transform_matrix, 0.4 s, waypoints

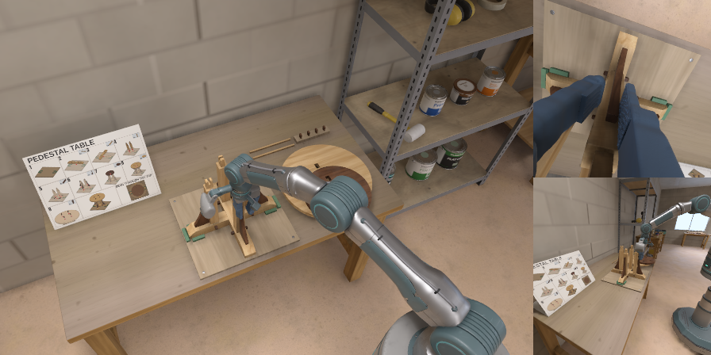R 730 247 953, 4 0 -100, 2 100 0, 22. Base. Camera -60 577 2247, 54 -29 -79, -45 -89 2
matrix: -0.999 0.020 0.044 0.730 0.020 1.000 0.002 0.247 -0.044 0.003 -0.999 0.953; gripper: 0.022
base: 0.000 0.000 0.000

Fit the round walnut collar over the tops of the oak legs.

matrix: -0.999 0.020 0.042 0.730 0.020 1.000 0.003 0.247 -0.042 0.004 -0.999 0.965; gripper: 0.024
